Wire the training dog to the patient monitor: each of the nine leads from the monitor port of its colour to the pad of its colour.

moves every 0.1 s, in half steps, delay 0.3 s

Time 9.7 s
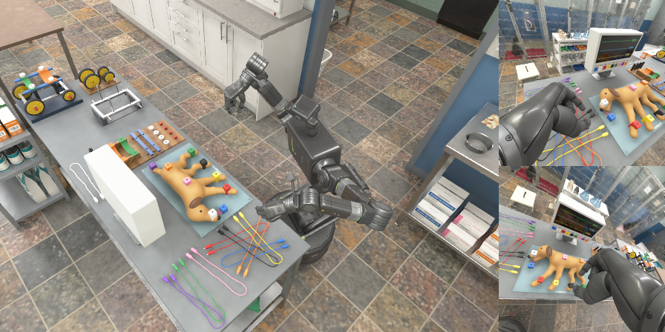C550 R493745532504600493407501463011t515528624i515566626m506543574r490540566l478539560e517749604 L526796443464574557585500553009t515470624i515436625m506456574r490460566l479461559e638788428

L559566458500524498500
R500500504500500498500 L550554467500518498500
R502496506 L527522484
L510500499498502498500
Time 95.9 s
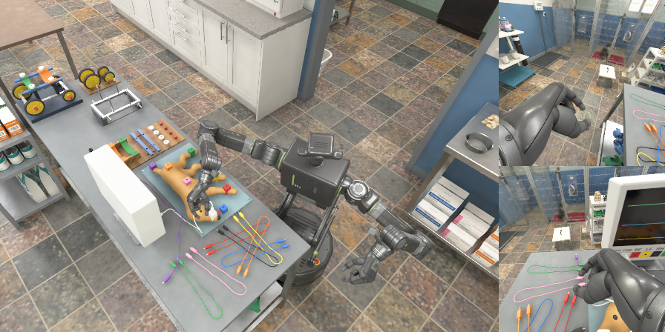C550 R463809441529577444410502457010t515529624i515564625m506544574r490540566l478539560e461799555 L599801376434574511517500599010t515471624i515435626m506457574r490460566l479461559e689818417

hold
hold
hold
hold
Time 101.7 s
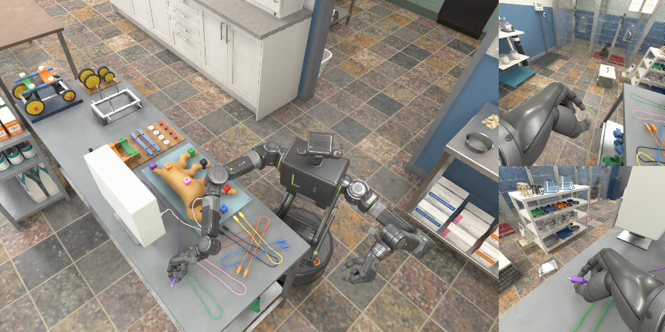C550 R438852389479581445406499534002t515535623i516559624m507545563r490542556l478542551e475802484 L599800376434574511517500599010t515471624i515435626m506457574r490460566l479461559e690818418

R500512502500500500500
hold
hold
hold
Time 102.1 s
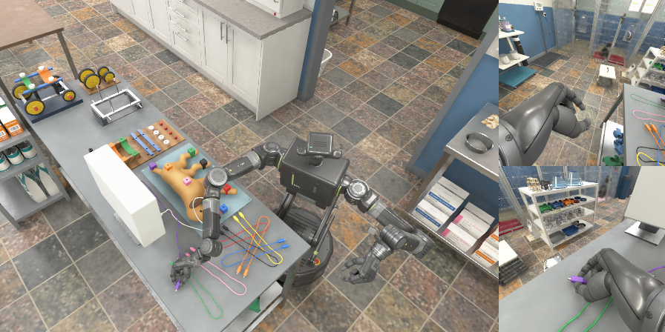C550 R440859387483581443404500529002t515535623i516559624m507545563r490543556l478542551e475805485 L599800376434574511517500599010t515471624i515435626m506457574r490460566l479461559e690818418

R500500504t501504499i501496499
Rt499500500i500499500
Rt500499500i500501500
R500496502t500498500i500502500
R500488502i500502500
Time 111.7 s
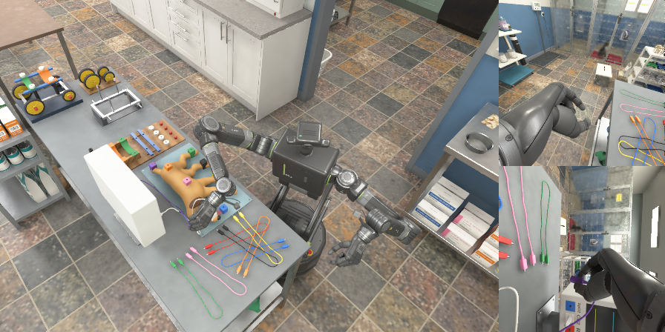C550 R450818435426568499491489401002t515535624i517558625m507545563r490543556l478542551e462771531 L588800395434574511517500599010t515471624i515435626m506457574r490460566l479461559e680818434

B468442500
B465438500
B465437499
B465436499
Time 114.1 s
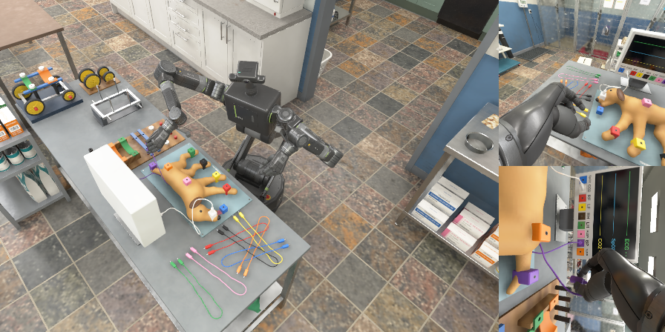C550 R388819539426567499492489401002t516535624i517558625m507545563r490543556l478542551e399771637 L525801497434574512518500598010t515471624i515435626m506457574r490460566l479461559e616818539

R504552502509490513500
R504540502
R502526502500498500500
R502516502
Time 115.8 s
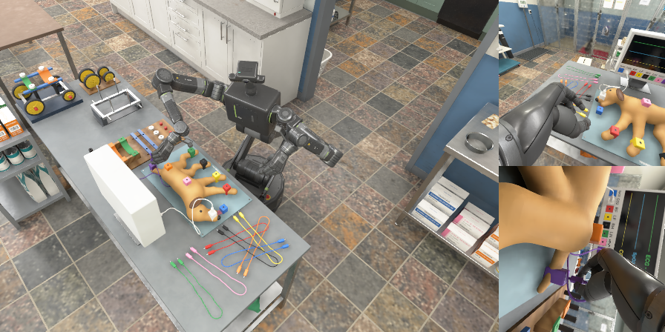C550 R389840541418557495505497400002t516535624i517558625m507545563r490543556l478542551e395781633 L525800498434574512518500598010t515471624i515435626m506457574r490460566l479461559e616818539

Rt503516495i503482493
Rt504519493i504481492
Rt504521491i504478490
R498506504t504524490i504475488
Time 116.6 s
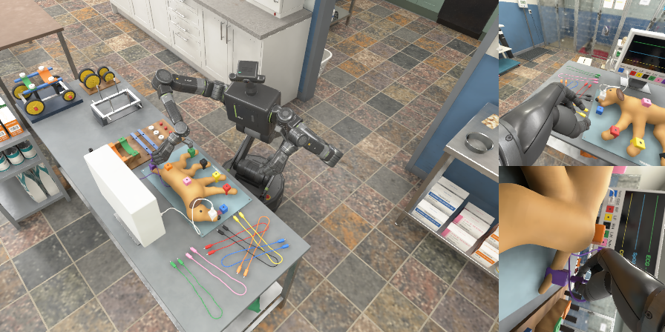C550 R389841541417556494505497400000t515536623i517558625m507545563r490543556l478542551e395782633 L525800498434574512518500598010t515471624i515435626m506457574r490460566l479461559e616818539

R495520510
R495520510
R493522512
R493522510
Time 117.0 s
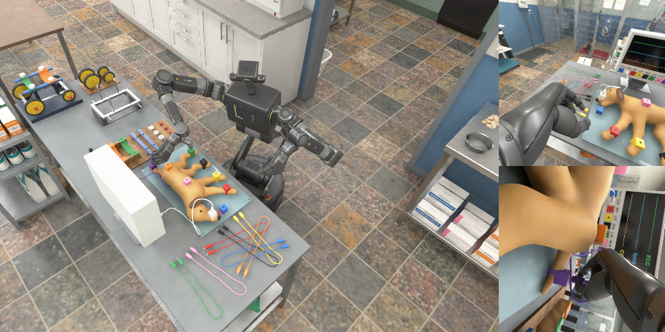C550 R389841541417556494505496400000t514536623i516558625m507545563r490543556l478542551e394783633 L525800498434574512518500598010t515471624i515435626m506457574r490460566l479461559e616818539

R491522509
R492520507t505523490i505474488
R494520504
R498514506
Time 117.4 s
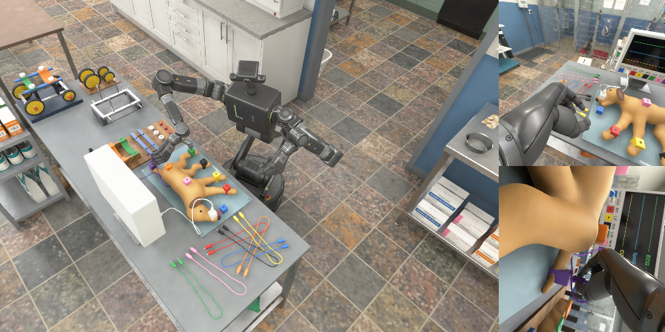C550 R389842541417555493505496400000t513537623i516558625m507545563r490543556l478542551e394783633 L525800498434574512518500598010t515471624i515435626m506457574r490460566l479461559e616818539

R501512508
hold
R497512508
hold
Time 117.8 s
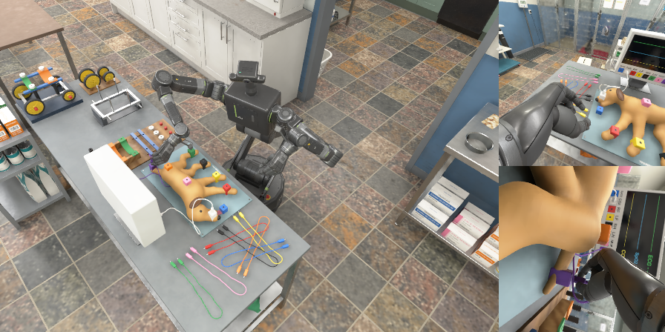C550 R389843541417556494505496400000t512537623i516558625m507545563r490543556l478542551e394784633 L525800498434574512518500598010t515471624i515435626m506457574r490460566l479461559e616818539

R497510508
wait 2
R498504504
R500498502
R500496502
R500496502
hold
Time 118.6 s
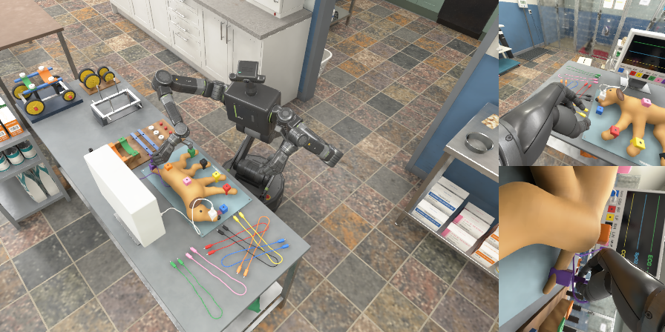C550 R389843541417556494505496400000t512537623i516559625m507545563r490543556l478542551e394784633 L525800498434574512518500598010t515471624i515435626m506457574r490460566l479461559e616818539

Rt504520492i504477490
Rt503512496i502485494
Rt503509498i502488496
Rt503509497
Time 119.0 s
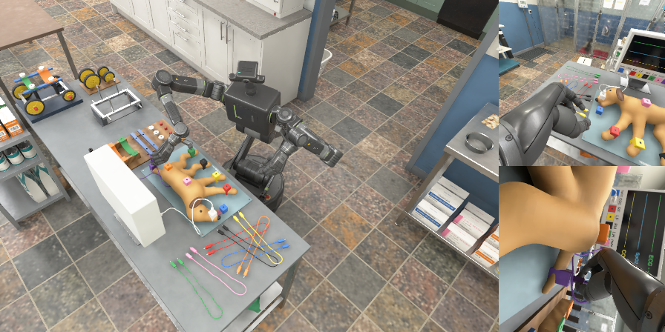C550 R389842541418557495505497400000t514536623i516558625m507545563r490543556l478542551e394783633 L525800498434574512518500598010t515471624i515435626m506457574r490460566l479461559e616818539

Rt501505498i501494498 L501508492
Rt500501500i499500500 L502526474
R510484503500500498500t499500500i499501500 L505540458500498502500
R528456502498502494500t500499500i500501500 L505544452
R534436502493506486500t500498499i500501499 L506536462
R524438502488510477500t500497500i499503500m500500501r500500501l500500501 L503518482
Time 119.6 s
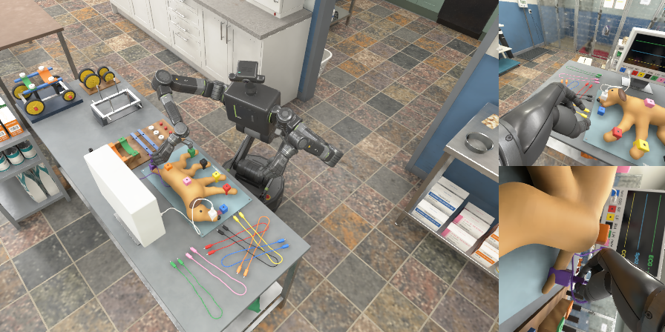C550 R389842541418557495505497400003t513535624i516560626m507545563r490543556l478542551e394783633 L525804494434574512518500598010t515471624i515435626m506457574r490460566l479461559e617818539

R508450503486514469500t501496500m500499505r500498504l501498503
R500454504486514465500t501497501i499503500m500499504r500499503l501497504
R498452504486514465500t501498501i500501500m499499507r500498506l500499504
R498450502486514465500r500500504l500499503
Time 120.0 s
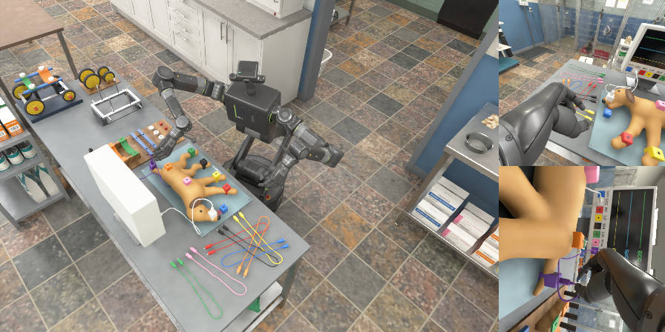C550 R395832541425565495499492400006t513532623i515562625m507545563r490543557l478542551e396779635 L526810488433573511517500599010t515471624i515435626m506457574r490460566l479461559e618820541

R498452502486514467500m500501504r500500504
R496452504484514467500m500500502r500500502l500500502
R495454508484514467500m500500502r500500502
R493454512486516465500m500500502l501500502
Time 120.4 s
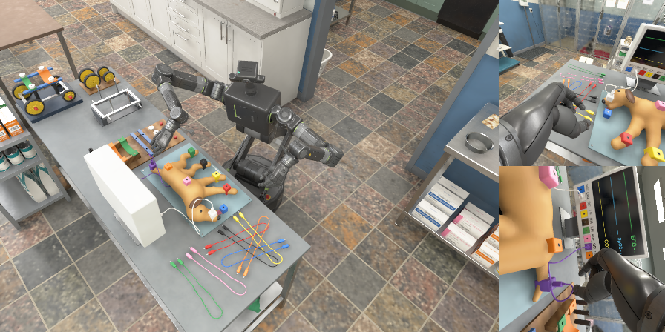C550 R395823541442581495487484402009t514530624i515564626m506543571r490541563l478539556e395778640 L526810488433573511517500599010t515471624i515435626m506457574r490460566l479461559e618820541

R495456516486514465500m500500502r500499501
R495460522486514467500r500499501
R494462528486514467500l500500501e494504536
R494466532486514467500e495504540
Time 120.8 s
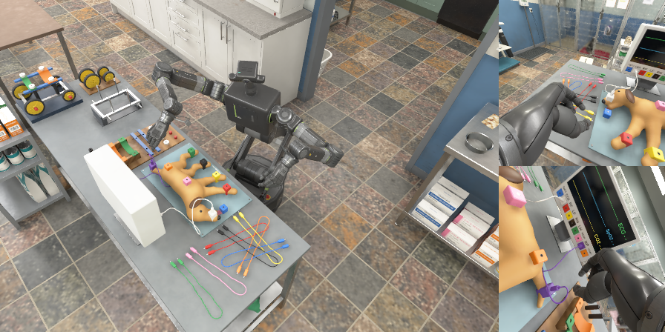C550 R395815542462592491472479406009t514529624i515564626m506544573r490541565l479539559e394778644 L526810488433573511517500599010t515471624i515435626m506457574r490460566l479461559e618820541

R494470534486514467500
R494472538484514467500
R495476542486514465500
R495480542486514465500
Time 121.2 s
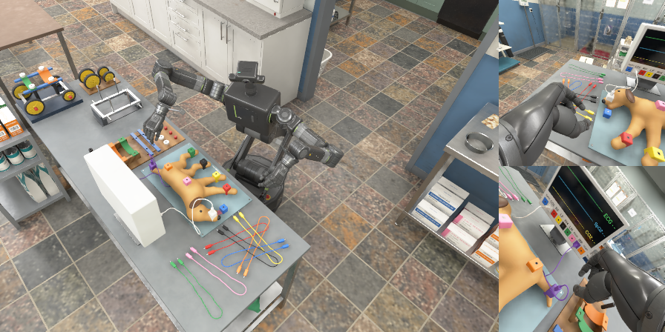C550 R395809547480597485460478411009t514529624i515564626m506543574r490540566l479539559e392779652 L526810488433573511517500599010t515471624i515435626m506457574r490460566l479461559e618821541

R495482542486514467500
R495486544486514467500
R497488546486514467500
R495490546486514467500
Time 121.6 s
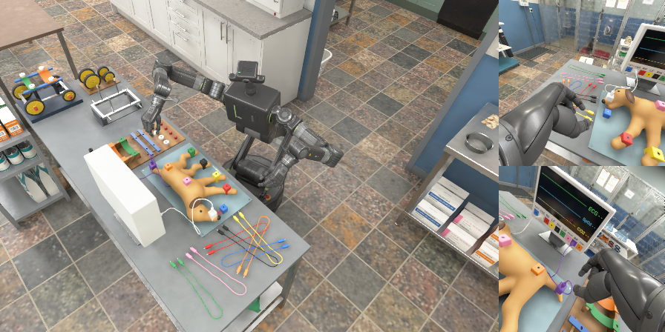C550 R395804555504596474445481419009t514529624i515564626m506543574r490540566l479539560e390783661 L526810488433573511517500599010t515471624i515435626m506457574r490460566l479461559e618821541

R497492546486514467500
R497492546486514465500
R497494546486514467500
R497494544486512469500
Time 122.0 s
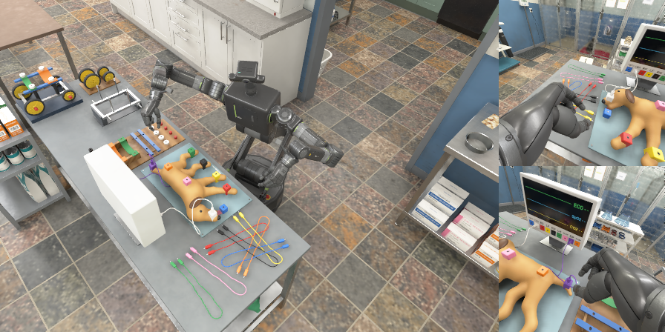C550 R395801563523590463434487426009t514529624i515564626m506543574r490540566l479539560e389790671 L526810488433573511517500599010t515471624i515435626m506457574r490460566l479461559e618821541

R498496538488510473500
R498496526493508480500
R499498516495504488500
hold
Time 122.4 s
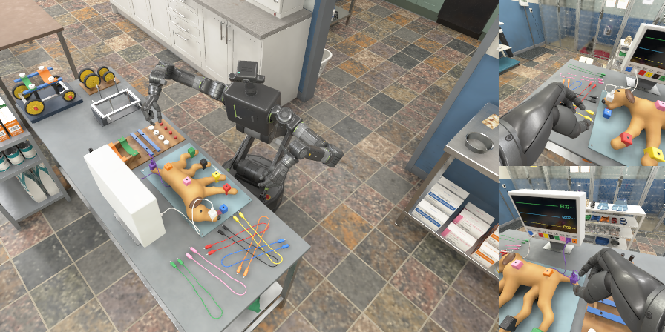C550 R395800572538579452425496434009t514529624i515564626m506543574r490540566l479539560e389798681 L526810488433573511517500599010t515471624i515435626m506457574r490460566l479461559e618821541

hold
hold
hold
hold
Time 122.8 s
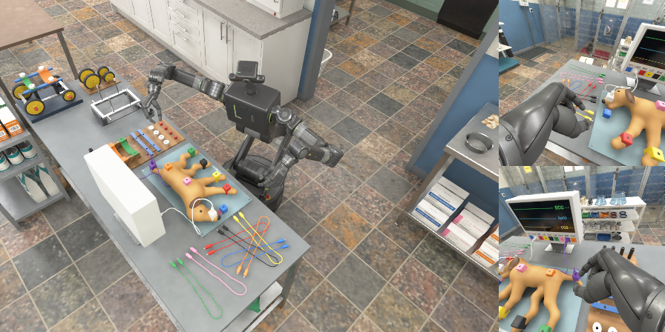C550 R394800574543574449423500436009t514530624i515564626m506543574r490540566l479539560e390802685 L526810488433574511517500599010t515471624i515435626m506457574r490460566l479461559e618821541

L500498502
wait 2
L500496504 B501502497
B504510489
B508520477
B513531465
B518540453
B522548444
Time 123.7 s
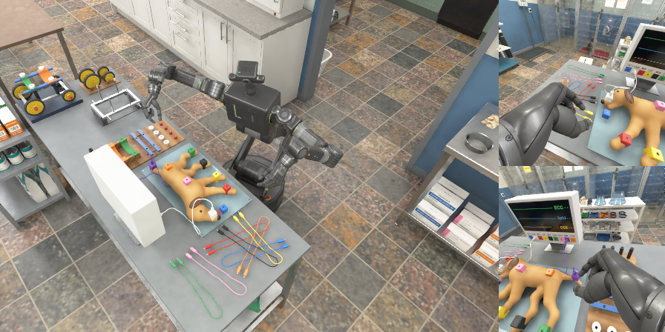C550 R394800575542574448422500437009t514530624i515564626m506543574r490540566l479539560e392802685 L524809488433574512518501598010t515471624i515435626m506457574r490460566l479461559e617821538

L500502496 B525553437
B527557432
B529560429
B529561428
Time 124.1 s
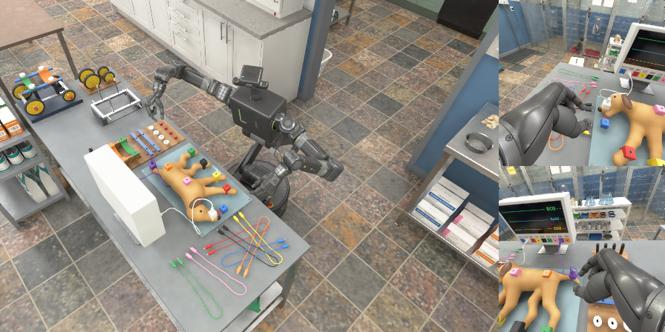C550 R397800578535574443415500448009t514530624i515564626m506543574r490540566l479539560e408801688 L514809474435573520531501595010t515471624i515435626m506457574r490460566l479461559e613821512

B528559429
B527556433
B525551439
B521545447
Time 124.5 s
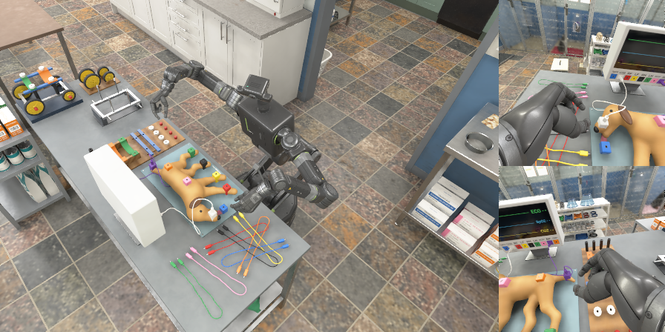C550 R400800581522574437406500467009t514530624i515564626m506543574r490540566l479539560e434802687 L494810455441573533550501587010t515471624i515435626m506457574r490460566l479461559e598821473

B516537457
B512528467
B507517479
B503507491
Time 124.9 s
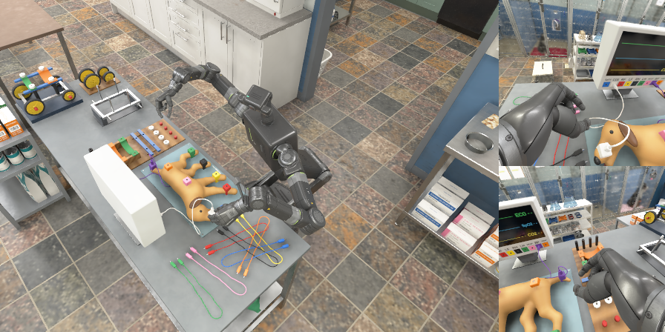C550 R404800584510575434401500484009t514530624i515564626m506543574r490540566l479539560e457802682 L472810442448573544565500576010t515471624i515435626m506457574r490460566l479461559e578821441

hold
hold
hold
hold
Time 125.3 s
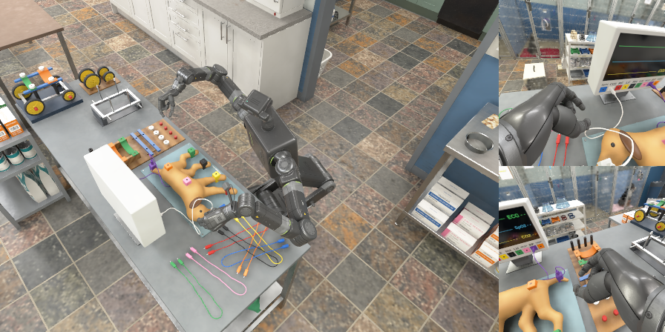C550 R405800585506575434400500491009t514530624i515564626m506543574r490540566l479539560e465802679 L464810439451573547570500571010t515471624i515435626m506457574r490460566l479461559e569821430

L490526471
L477552447502498502500
L472570432
L472570432502498502500
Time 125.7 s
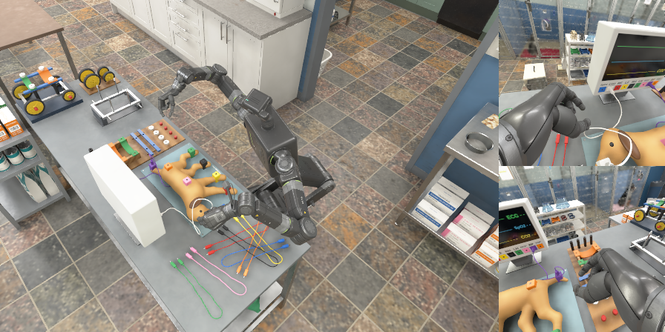C550 R405800586506574433400500491009t514530624i515564626m506543574r490540566l479539560e465802679 L464810440451574547570500571010t515471624i515435626m506457574r490460566l479461559e569821430

L472570432
L470570434500498502500
L470572434500496502500
L470574438502496502500
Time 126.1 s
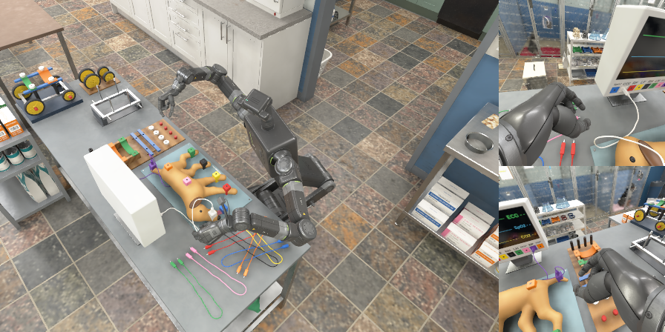C550 R405800585506574434400500491009t514529624i515564626m506543574r490540566l479539560e465802679 L459822428450572548569500572010t515471624i515435626m506457574r490460566l479461559e569824431

L472574446
L475574458500498502500
L482560475500498502500
L491542491
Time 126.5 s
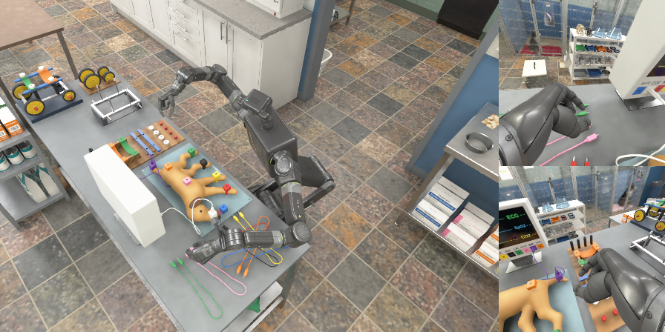C550 R405800585506574433400500491009t514530624i515564626m506543574r490540566l479539560e465802679 L452837414449571548568500573010t515471624i515435626m506457574r490460566l479461559e564830431

L498522500
L502514502500498500500
L502506502
hold
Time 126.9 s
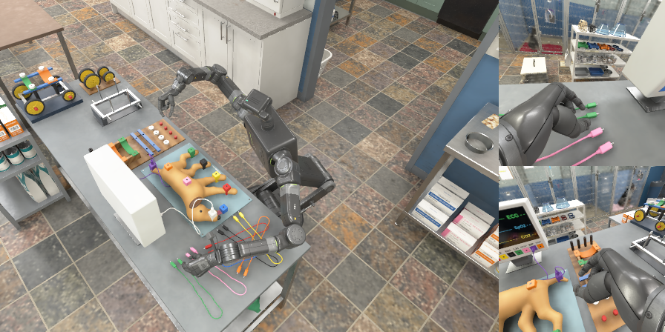C550 R405800585506574434400500491009t514530624i515564626m506543574r490540566l479539560e465802679 L448849408448570548568500573010t515471624i515435626m506457574r490460566l479461559e561836432

hold
L477512510498504500500
L455528517498506500500
L457536517
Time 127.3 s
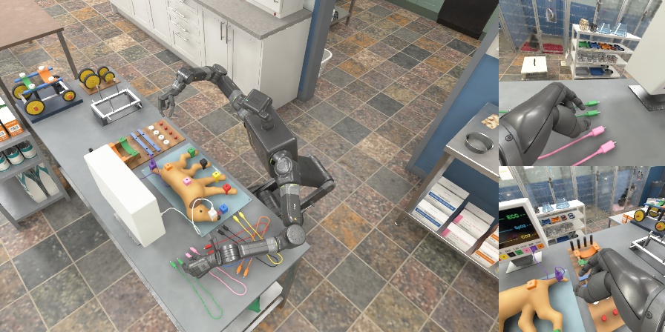C550 R405800585506574433400500491009t514530624i515564626m506543574r490540566l479539560e465802679 L448852408448570548567500574010t515471624i515435626m506457574r490460566l479461559e561836432

R500498502 L480530507e484508503
L498520502
L504512500
hold
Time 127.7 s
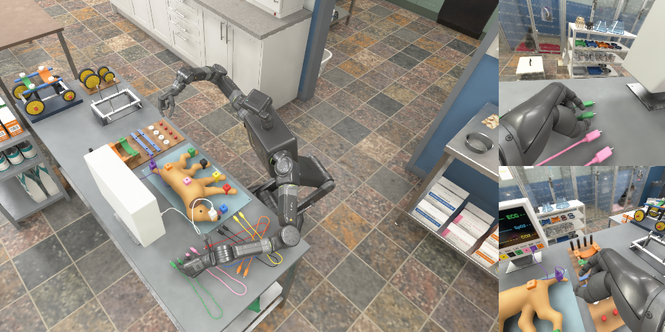C550 R405800585506574434400500491009t514530624i515564626m506543574r490540566l479539560e465802679 L441856410449571549569500572010t515471624i515435626m506457574r490460566l479461559e555839434

L500502502
hold
Lt499500501
hold
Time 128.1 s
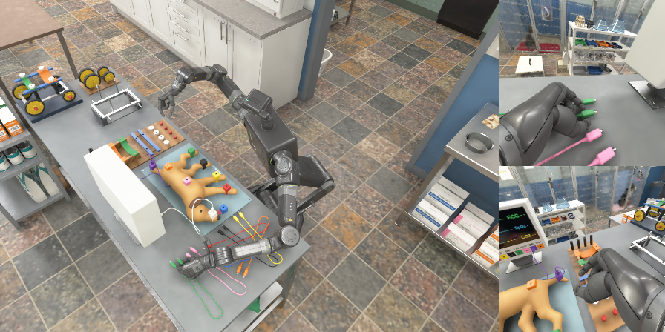C550 R406800585506574433400500491009t514530624i515564626m506543574r490540566l479539560e465802679 L441860410449571549569500572010t515471624i515435626m506457574r490460566l479461559e555840434

Lt499496501i500506500
L502498502t499495500
Lt499493500i500507500
Lt499493499i501507499
Lt499494498i501506498
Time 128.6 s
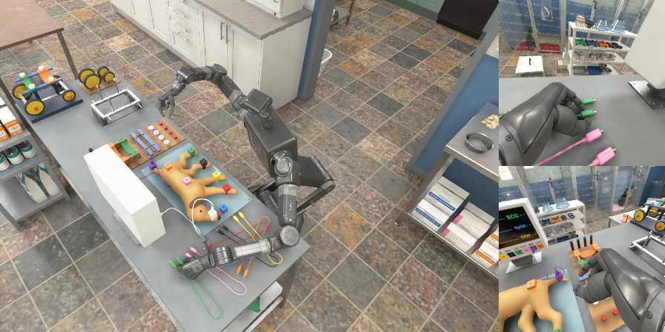C550 R405800585506574433400500491009t514530624i515564626m506543574r490540566l479539560e465802679 L441860410449571549569500572008t516470625i515437626m506457574r490460566l479461559e555840434

L500498500t500485494i502515494m500500497r500500498l500499498
L502488502t501481492i504519492r500500497l500500497
L504470504t500487496i502511496m500500497l501500497
L508450505502496502500m500500497r500500497l501500498
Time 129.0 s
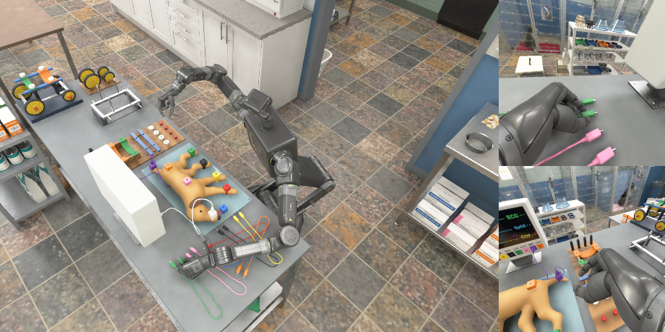C550 R405800585506574433400500491009t514530624i515564626m506543574r490540566l479539560e465802679 L441860410449571549569500572002t516466625i516442626m506457574r490460566l479461559e555840434

L510438507508488501500t501489497i500512496m500500497r500500497l501499498
L513432509516482499500m500500497l500500498
L513430509522476499500t502488496m500500497r499500497l500500498
L513432509524472498500
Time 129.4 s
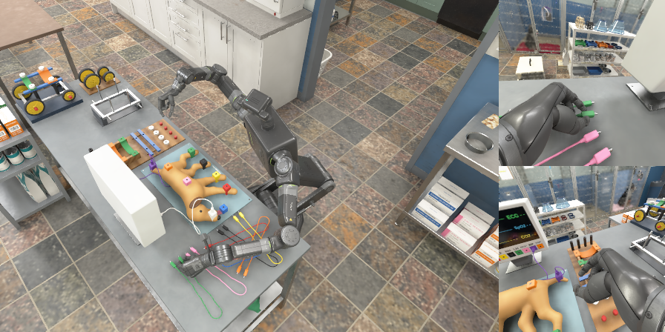C550 R405800585506574433400500491009t514530624i515564626m506543574r490540566l479539560e465802679 L442855411448570549569500573001t515465624i517442626m506456571r491460562l479461556e556838433

L513432509526470498500m500500497r500499497l500499498
L513432509526470500500
L513434509526470500500m500500497l500499498
L513434511526470498500
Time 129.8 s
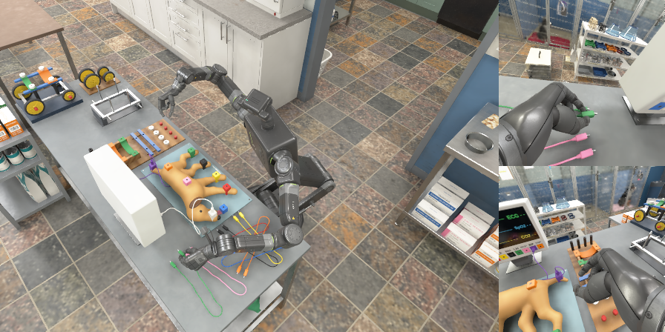C550 R405800585506574433400500491009t514530624i515564626m506543574r490540566l479539560e465802679 L444842413441564549556489582001t515465624i516442626m506456567r490460559l479460554e558834432

L513434511526470498500t502488496m500499498r499499499l500499499
L513432511526470498500
L511432511526470500500e486476497
L509432511526470500500r500498499
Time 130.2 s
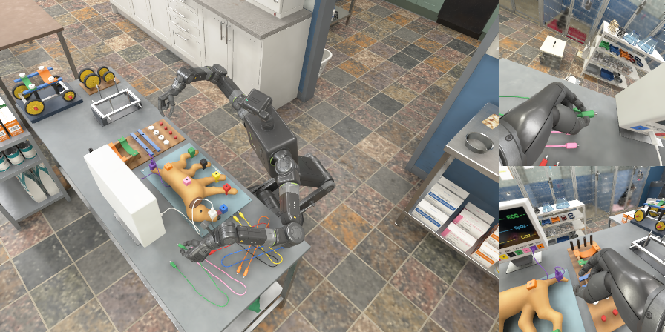C550 R405800585506574433400500491009t514529624i515564626m506543574r490540566l479539560e465802679 L445830414433557547541476588001t515465624i516442626m506456564r491459557l479459552e558830431

L507434514526470498500
L501434516526472498500
L493434516526472498500
L491450515520476499500
